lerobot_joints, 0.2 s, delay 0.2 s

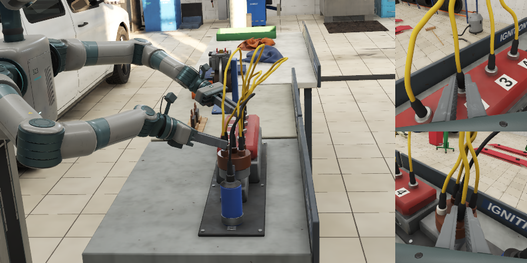R joints 78 56 -90 120 -156 38 63, 705 -165 201, 77 47 -43, 52 -85 1, 14. L joints 77 59 -91 109 -147 24 52, 743 224 174, 76 -48 -43, -54 -84 0, 14. Torso joints 672. Base. Camera 867 -1827 766, -13 95 -30, 99 12 -6
{"right_j1.pos": 77.8, "right_j2.pos": 55.8, "right_j3.pos": -90.1, "right_j4.pos": 119.9, "right_j5.pos": -155.7, "right_j6.pos": 37.6, "right_j7.pos": 63.4, "right_grip.pos": 11, "left_j1.pos": 77.0, "left_j2.pos": 58.7, "left_j3.pos": -91.4, "left_j4.pos": 109.3, "left_j5.pos": -146.8, "left_j6.pos": 24.3, "left_j7.pos": 52.1, "left_grip.pos": 11, "t1.pos": 671.6, "forward.pos": 0.0, "left.pos": 0.0, "turn_left.pos": 0.0}

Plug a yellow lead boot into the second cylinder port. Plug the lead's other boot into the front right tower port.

{"right_j1.pos": 76.8, "right_j2.pos": 55.0, "right_j3.pos": -90.5, "right_j4.pos": 118.5, "right_j5.pos": -155.6, "right_j6.pos": 36.9, "right_j7.pos": 63.0, "right_grip.pos": 0, "left_j1.pos": 75.8, "left_j2.pos": 57.7, "left_j3.pos": -91.7, "left_j4.pos": 107.7, "left_j5.pos": -146.5, "left_j6.pos": 23.7, "left_j7.pos": 51.5, "left_grip.pos": 0, "t1.pos": 670.5, "forward.pos": -0.1, "left.pos": 0.0, "turn_left.pos": 0.0}
